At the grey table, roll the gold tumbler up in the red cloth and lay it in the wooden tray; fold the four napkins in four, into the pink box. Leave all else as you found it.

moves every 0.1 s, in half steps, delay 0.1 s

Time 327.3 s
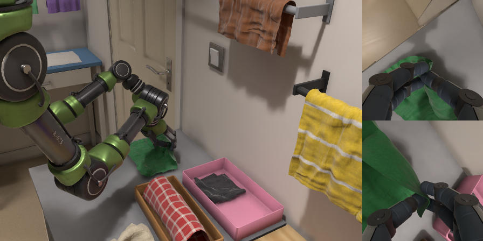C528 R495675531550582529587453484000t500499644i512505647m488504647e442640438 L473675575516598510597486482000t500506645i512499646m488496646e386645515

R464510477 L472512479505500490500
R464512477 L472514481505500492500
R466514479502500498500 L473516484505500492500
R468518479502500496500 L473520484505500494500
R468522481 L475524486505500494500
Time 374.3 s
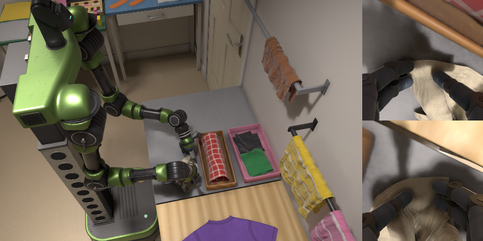C553 R497846416500600500423500436026t500478645i512521647m488521647e398799404 L498846456506599490548488413024t500522645i512480646m488481646e406798507

R498504500 L496504501512504507500i500498501
L498502500510504506500i500498501m500496501
Li500498501
Lm500496501
hold
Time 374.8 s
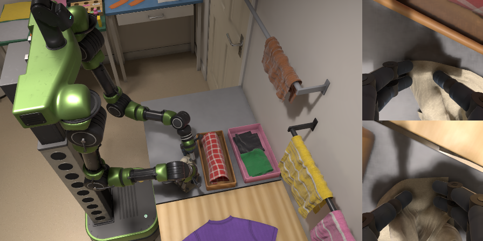C553 R497846416500600500423500436026t500478645i512521647m488521647e398799404 L498846456501600500545499411026t500522645i512479647m488479646e410798505

hold
Rm500501500 Lm500498501
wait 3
Rt500505500i500495500m500495500 Lt500495500i500505500m500504500
L498502500m500505500
Rt500505500i500495500 L498504500t500495500i500505500m500505500
Rt500505500i500495500m500495500 Lt500495500i500505500m500505500
Rt500505500i500495500m500496500 Lt500495500i500505500m500505500
